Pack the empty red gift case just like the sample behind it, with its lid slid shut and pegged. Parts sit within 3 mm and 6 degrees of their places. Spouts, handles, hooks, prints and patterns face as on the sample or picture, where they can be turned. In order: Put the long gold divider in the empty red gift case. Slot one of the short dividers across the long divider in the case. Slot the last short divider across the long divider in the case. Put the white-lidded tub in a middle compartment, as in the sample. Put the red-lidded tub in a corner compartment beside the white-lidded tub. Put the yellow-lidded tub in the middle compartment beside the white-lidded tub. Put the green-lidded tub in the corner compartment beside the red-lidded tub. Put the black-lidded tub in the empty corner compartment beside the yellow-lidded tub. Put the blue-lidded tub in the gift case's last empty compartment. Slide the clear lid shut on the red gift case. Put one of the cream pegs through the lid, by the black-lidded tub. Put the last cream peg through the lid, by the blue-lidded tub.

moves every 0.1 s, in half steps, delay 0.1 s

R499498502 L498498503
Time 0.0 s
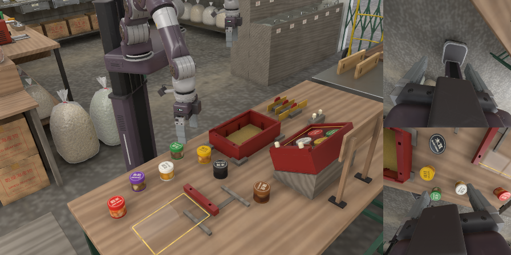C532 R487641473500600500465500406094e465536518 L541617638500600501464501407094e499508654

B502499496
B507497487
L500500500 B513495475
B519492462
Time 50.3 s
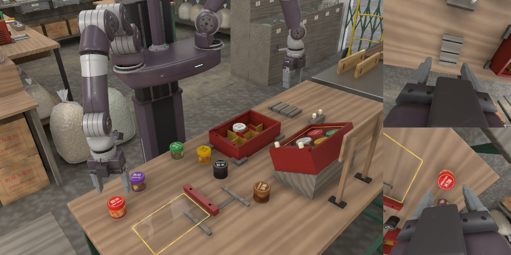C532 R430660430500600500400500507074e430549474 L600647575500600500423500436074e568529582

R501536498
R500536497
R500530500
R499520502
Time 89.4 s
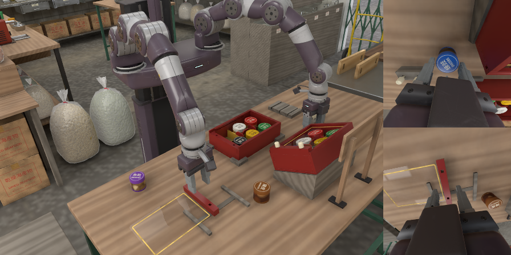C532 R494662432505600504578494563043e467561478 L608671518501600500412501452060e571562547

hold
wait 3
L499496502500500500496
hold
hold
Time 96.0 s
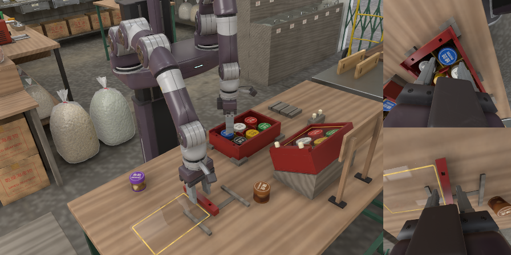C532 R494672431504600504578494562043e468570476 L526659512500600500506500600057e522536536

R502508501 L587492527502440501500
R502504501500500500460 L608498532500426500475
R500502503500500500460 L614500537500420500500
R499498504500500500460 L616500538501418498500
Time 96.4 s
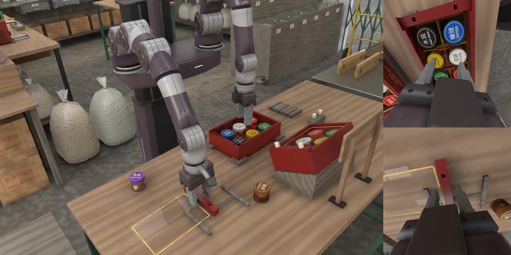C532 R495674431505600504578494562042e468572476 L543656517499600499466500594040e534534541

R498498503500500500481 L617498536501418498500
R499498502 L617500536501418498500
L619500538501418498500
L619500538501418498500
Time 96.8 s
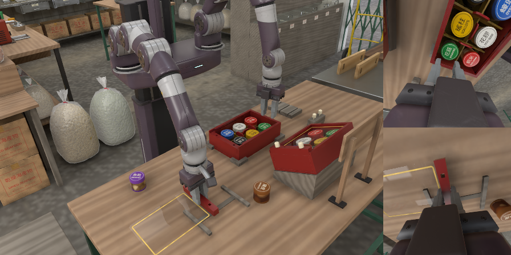C532 R495675431505600504578494562019e468572476 L568656525499600499418499557032e550536548

L617500536501418498500
L617500536501418498500
L617500536501418498500
L613500536501422498500
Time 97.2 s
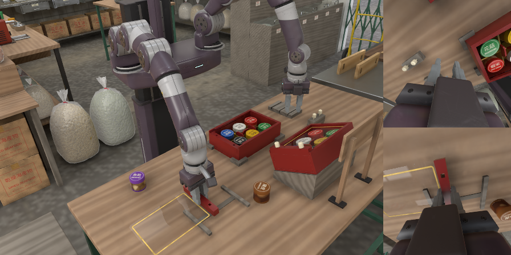C532 R495675431505600504578494562019e468572476 L594656533499600499400499500032e564541555

L594504531501434498500
L569510524501448498500
L539516514501470498500
L516520505500488497500
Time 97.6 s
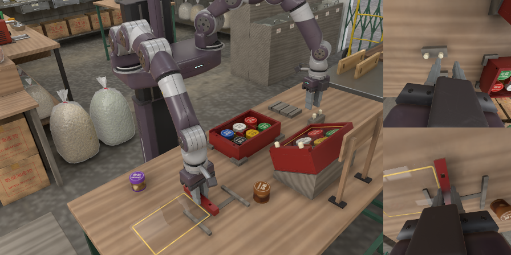C532 R495675431505600504578494562019e468572476 L614657539499600500412499452032e574548561

L503516502500496497500
L499508502
hold
hold
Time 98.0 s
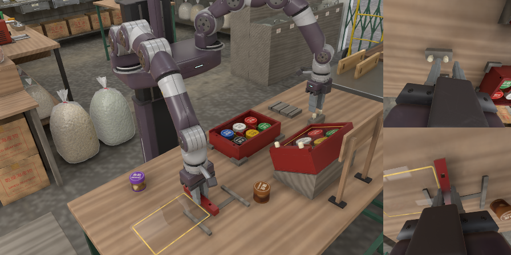C532 R495675431505600504578494562019e468572476 L616661540500600500415500447032e576552561

hold
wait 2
L496498499
hold
hold
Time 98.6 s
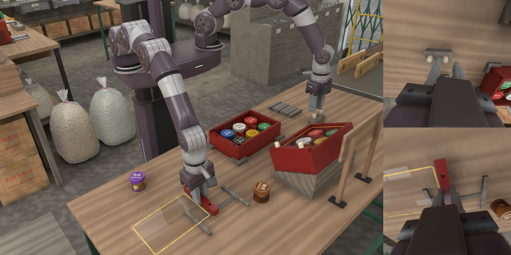C532 R495675431505600504578494562019e468572476 L616661539500600500415500447032e575552561

hold
R499482502
R499462502
R497434500
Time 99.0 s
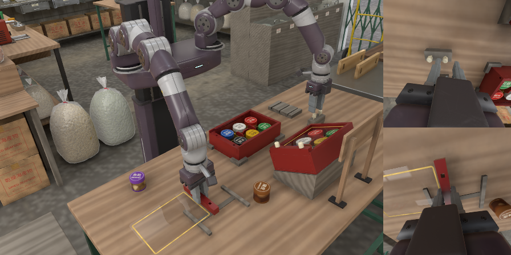C532 R495672431505600504578494562019e468571476 L616661539500600500415500447032e575552561

R496414502500496500500 L498496503
R492420507498480499500
R488442513497462500500
R483468520497440500500
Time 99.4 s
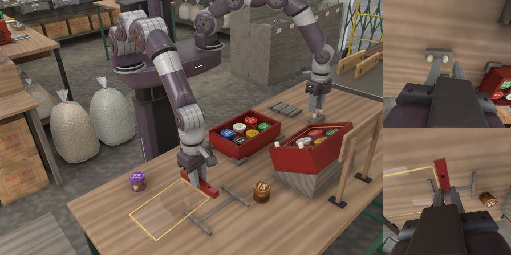C532 R494657432505600503571494570019e466558478 L616661540500600500415500447032e575552561

R479488525497422500500
R477498528496414499500
R476496529496412499500
R476496529494412501500
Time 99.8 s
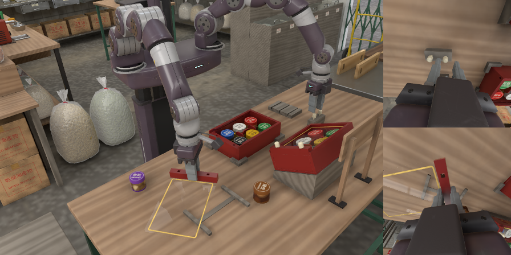C532 R490655437504600503520497598019e465551481 L616661539500600500415500447032e575552561

R476496529494412501500
R477496528497412500500
R477498528497414500500
R477498528497414500500
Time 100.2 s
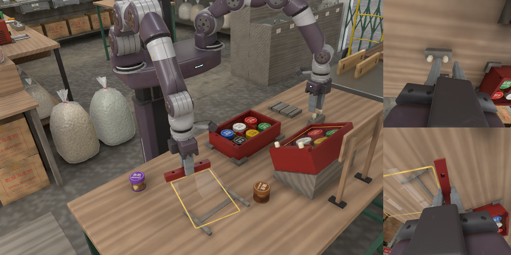C532 R486655443503600502454500589019e463546483 L616661540500600500415500447032e575552561

R477496528497412500500
R476498529497412500500
R476498529497412500500
R477498528497414500500
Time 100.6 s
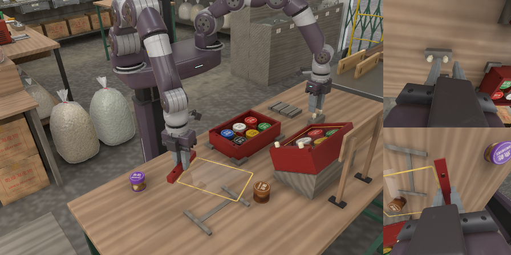C532 R481655449501600501409501541019e461542486 L616661539500600500415500447032e575552561

R478496526497414500500
R477498528499412502500
R477498528499412502500
R478504526499418502500
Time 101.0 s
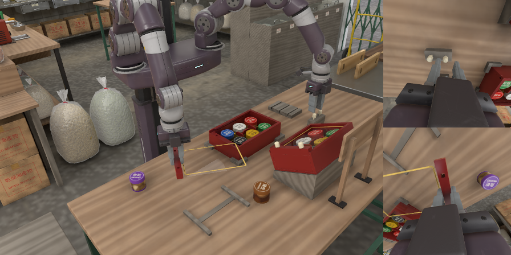C532 R476655455500600500403500475019e460539488 L616661539500600500415500447032e575552561

R481512523499430502500
R487520515500456500500
R495522506
R498516503500498500500
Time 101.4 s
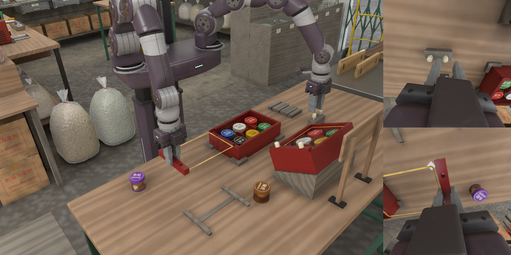C532 R473658459499600499422499437019e459539489 L616661540500600500415500447032e575552561

R499508502
hold
R498498503501500498500
hold
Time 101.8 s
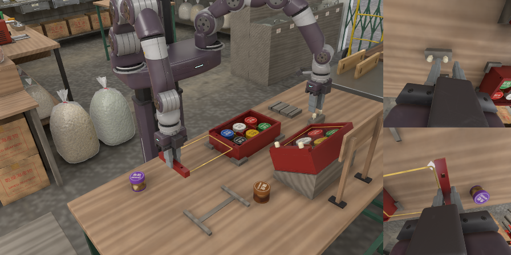C532 R473660459499600499422498437019e460541488 L616661539500600500415500447032e575552561

hold
hold
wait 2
R504500508500498497500
R511500513
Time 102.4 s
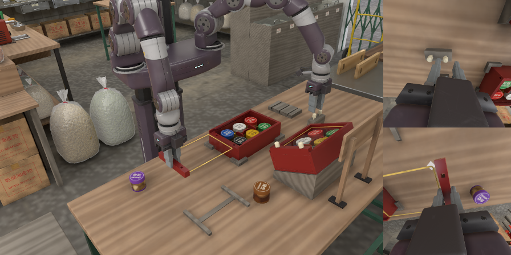C532 R473660459499600499423499437019e460541488 L616661539500600500415500447032e575552561

R515498516
R517498515
R517502515
R514504515
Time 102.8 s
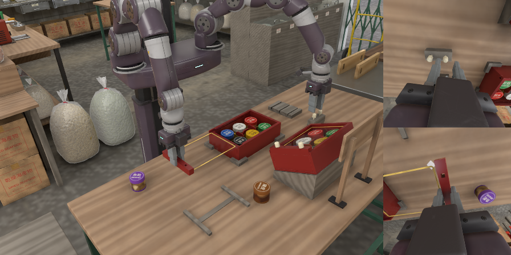C532 R477661462500600499423499436019e462541489 L616661540500600500415500447032e575552561

R515504516
R519504519
R520502520
R522500521
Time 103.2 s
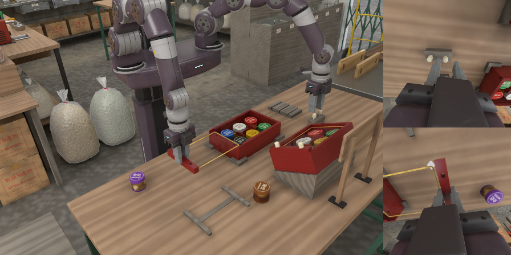C532 R481662466500600499423499436019e465542491 L616661539500600500415500447032e575552561

R528498526
R534498532501500498500
R543498539
R550498544
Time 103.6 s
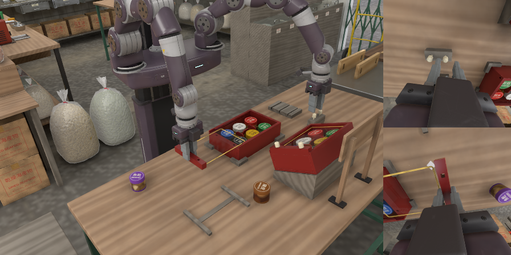C532 R488663471500600499423499436019e470542494 L616661539500600500415500447032e575552561

R552498548
R553498549502498497500
R553498546
R551498545
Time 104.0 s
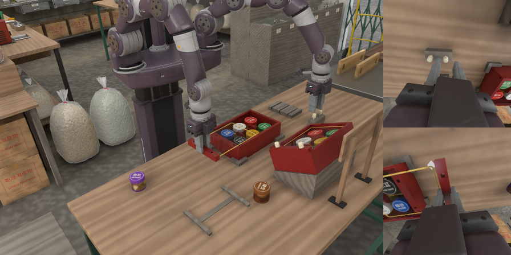C532 R500663481500600499423500436019e478542501 L616661540500600500415500447032e575552561

R551498545
R550498544
R546496542
R543496539
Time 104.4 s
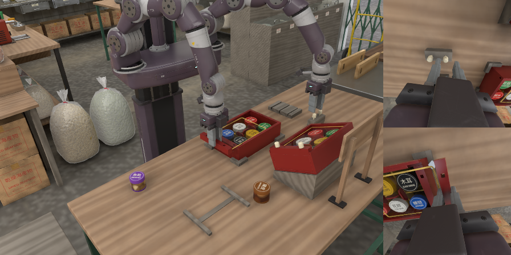C532 R512663491500600499423500436019e485543508 L616661540500600500415500447032e575552561

R535498530
R525498523
R517496515
R508496509
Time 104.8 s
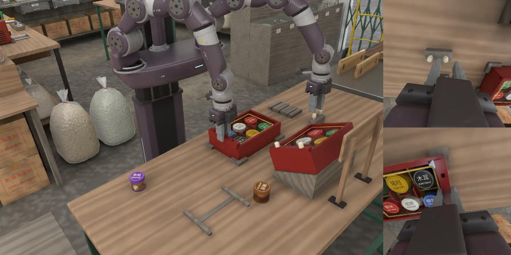C532 R519663497501600499423500436019e489544513 L616661540500600500415500447032e575552561

R505498506
R505498506501500498500
hold
hold
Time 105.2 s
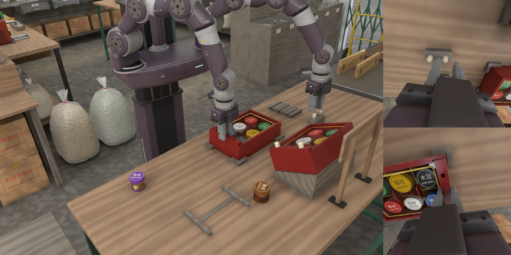C532 R520663498501600500423500436019e490545514 L616661539500600500415500447032e575552561

hold
R502498504500500500512 L499510504
R502496504 L500520507
R499484502 L501526506
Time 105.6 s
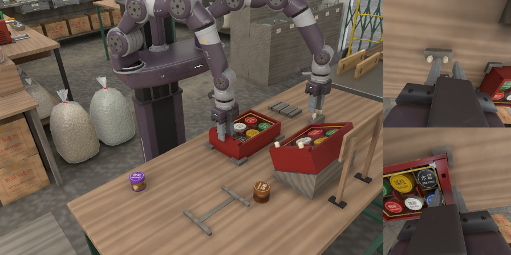C532 R521663498501600500423500436031e490545514 L616662540500600500415500447032e576552561

R497466500 L499526502
R494442498 L496522502
R490428493 L497514500501500498500
R476442475 L497508500
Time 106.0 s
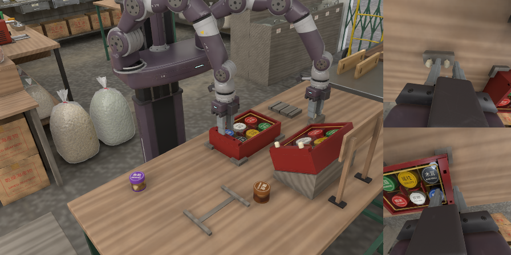C532 R521654498501600500423501436031e488539516 L617668541500600500415500447032e577557561

R461466452 L497504500500500500468
R444486427
R430496409500500500540
R422500403500500500540
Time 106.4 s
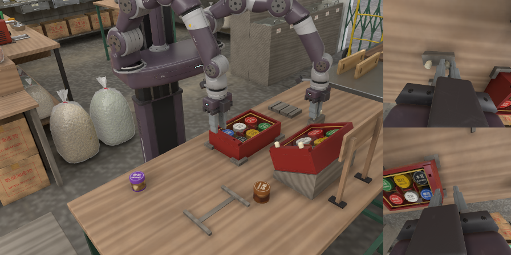C532 R512647486501600500423501436031e480533511 L617669540500600500415500447014e578559560

R421498402499500502531
R421498402
R421500402499500502500
R425500406 L497498500
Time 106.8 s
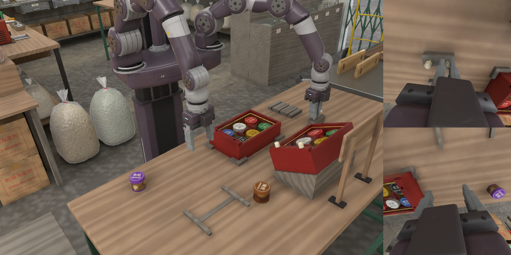C532 R495647465501600501423501436073e470534499 L617669540500600500415500447014e578559560

R433500416
R451500442
R470498466
R485498484
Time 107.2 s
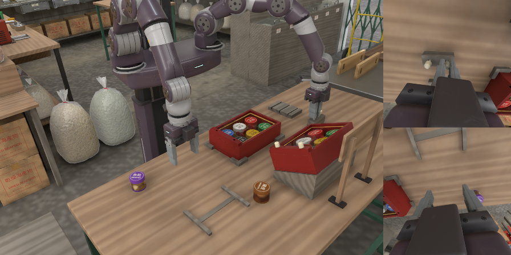C532 R483647449501600501423501436073e462537489 L617669540500600500415500447014e577559560

R493500492
R495500496
hold
hold
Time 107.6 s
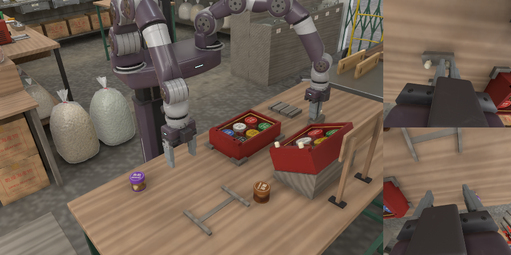C532 R482647447501600500423500436073e461538488 L617669540500600500415500447014e577559560

hold
L499482502
L499464502
Re506496492 L497442500e495484504
L496426499
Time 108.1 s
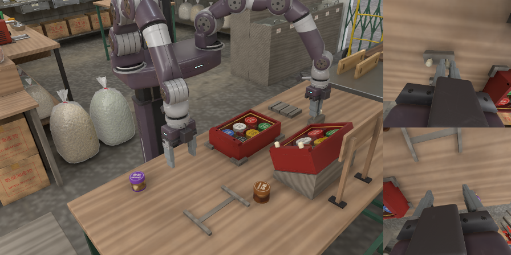C532 R482648447500600500423500436073e461538488 L617666540500600500415500447014e577556561

L486414495
L471418486
L441446469
L411476452
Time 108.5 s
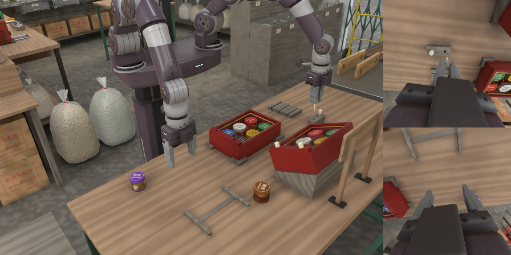C532 R482648448500600500423500436073e461537487 L614649539501600500415501447014e570543562

L392492441
L386496436
L383500436
L383500439
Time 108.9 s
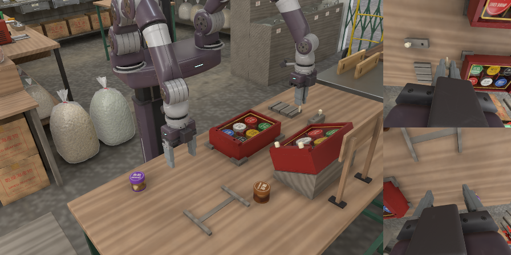C532 R482648447500600500423500436073e461537487 L593646527501600500415501447014e558536555

L383500439
L383498436
L383500436
R499498502 L383500436
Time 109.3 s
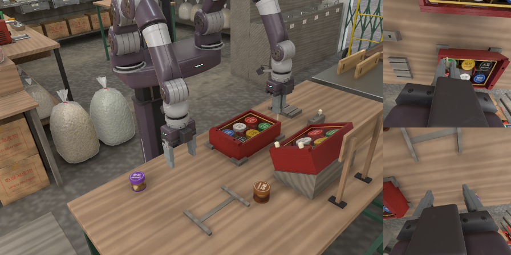C532 R482647447500600500423500436073e461537487 L569646513501600500415501447014e545534546

L385500438
L385500438
L389500441
L400500447
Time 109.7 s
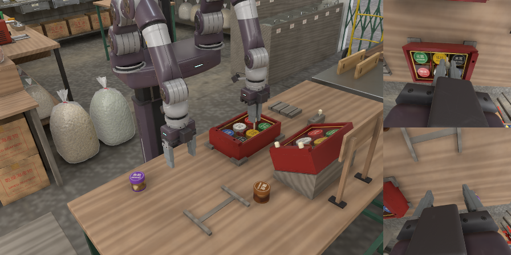C532 R482647447500600500423500436073e461537487 L544647499501600500415501447014e530534538

L428500462
L457502478
L478500489
L490500497
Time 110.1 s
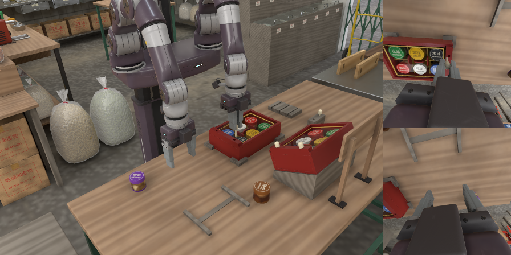C532 R481648447501600500423500436073e461537487 L529647490501600500415501447014e521537534

hold
L499498502
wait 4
L502498504
Le506494485
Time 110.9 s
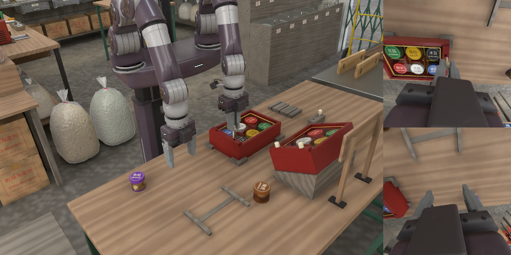C532 R482648447501600500423500436073e461537487 L527647489500600500415500447014e520537534

L502500504
hold
hold
hold
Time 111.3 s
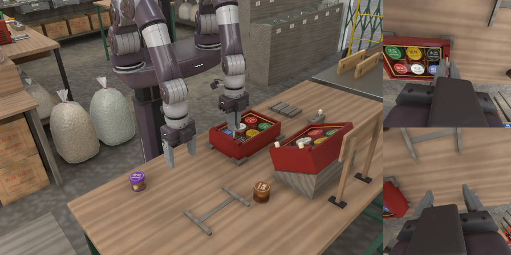C532 R482648447501600500423500436073e461537487 L528647490500600500415500447014e521536533

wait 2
L502500504
L504504505
L502508504
L500510503
L500512503
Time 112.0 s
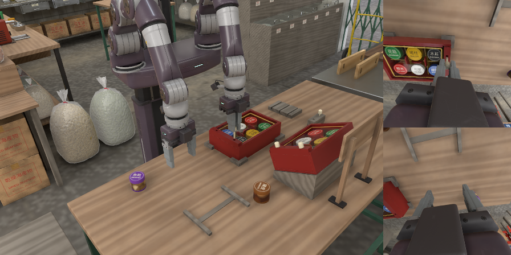C532 R482648447501600500423500436073e461537487 L528649490500600500415500447014e521537533

L500512503
hold
hold
hold
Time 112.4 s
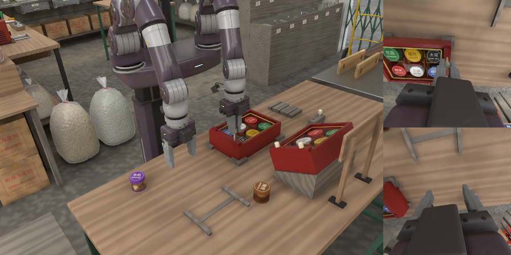C532 R482648447501600500423500436073e461537487 L528651490500600500415500447014e521539532

L500506503
L500516503
L500520503
L500522503
L500522503
